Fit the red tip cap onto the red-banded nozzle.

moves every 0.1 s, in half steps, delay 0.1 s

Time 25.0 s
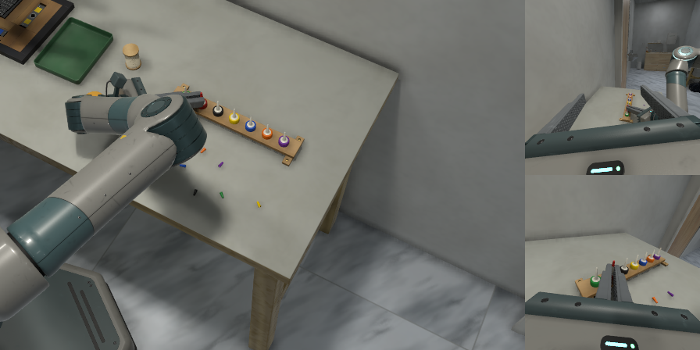C560 R480817476588530538540500408006e472745407 L418752514597514479480487403128e287794511

R498498498498500504510
R498496498499500504508
hold
hold
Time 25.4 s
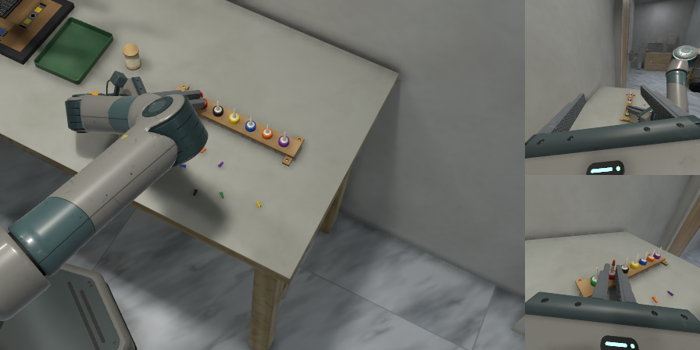C560 R480817476587531538540500408014e473744407 L418753514597514479480487403128e287794511

R501496496498500502500
R501494496495500509500
R500492498492500519500e516472484
R500490498491500527500
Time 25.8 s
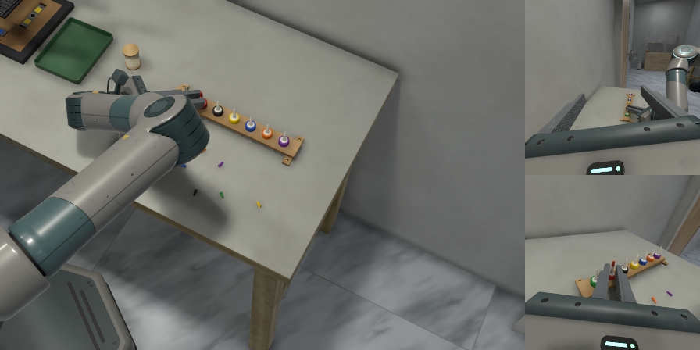C560 R480816476586537536539499408014e474742406 L418752514597514479480487403128e287794511

R498490498490498529500
R498492498493498521500
hold
hold
